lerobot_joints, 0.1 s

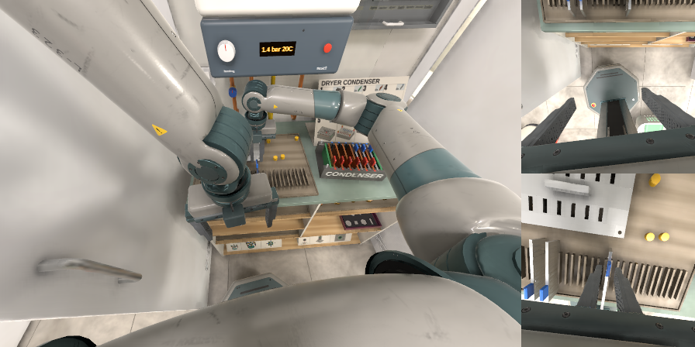R joints 78 29 -82 102 -100 94 -100, 591 -107 110, 0 0 -100, -13 -99 0, 24. L joints 147 -5 -122 142 -60 29 -69, 280 -2 233, 0 0 -100, 0 -100 0, 128. Torso joints 756. Camera 128 -18 633, 59 -13 -80, -22 -97 0
{"right_j1.pos": 77.6, "right_j2.pos": 28.8, "right_j3.pos": -81.8, "right_j4.pos": 102.1, "right_j5.pos": -100.4, "right_j6.pos": 94.0, "right_j7.pos": -100.1, "right_grip.pos": 19, "left_j1.pos": 147.2, "left_j2.pos": -5.0, "left_j3.pos": -121.7, "left_j4.pos": 142.0, "left_j5.pos": -60.3, "left_j6.pos": 29.2, "left_j7.pos": -68.5, "left_grip.pos": 100, "t1.pos": 755.9}

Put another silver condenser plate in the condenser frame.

{"right_j1.pos": 76.0, "right_j2.pos": 28.5, "right_j3.pos": -83.0, "right_j4.pos": 101.4, "right_j5.pos": -102.2, "right_j6.pos": 92.8, "right_j7.pos": -100.5, "right_grip.pos": 19, "left_j1.pos": 147.2, "left_j2.pos": -5.0, "left_j3.pos": -121.8, "left_j4.pos": 141.9, "left_j5.pos": -60.3, "left_j6.pos": 29.2, "left_j7.pos": -68.5, "left_grip.pos": 100, "t1.pos": 755.9}
